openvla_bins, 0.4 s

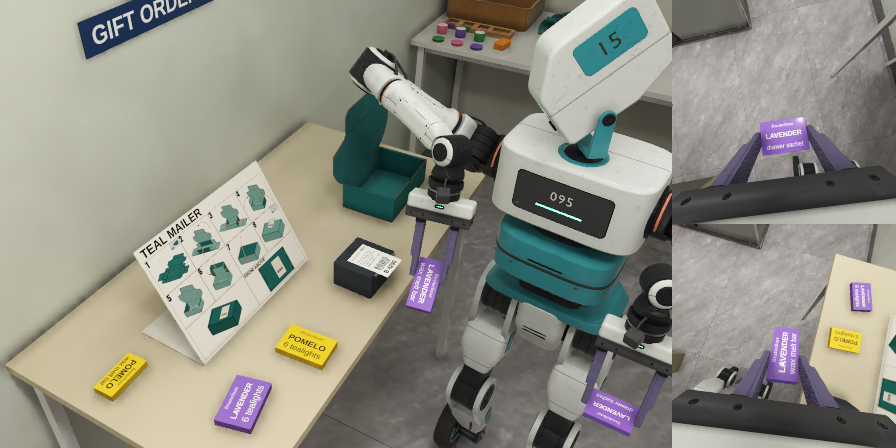R 191 99 1324, -12 92 36, -93 -24 30, 51. L 504 332 1171, -13 89 44, -84 -33 43, 82. Base. Camera 1135, 0 -79 -62

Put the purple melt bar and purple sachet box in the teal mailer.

128 128 128 128 128 128 82 128 128 128 128 128 128 144 42 135 91
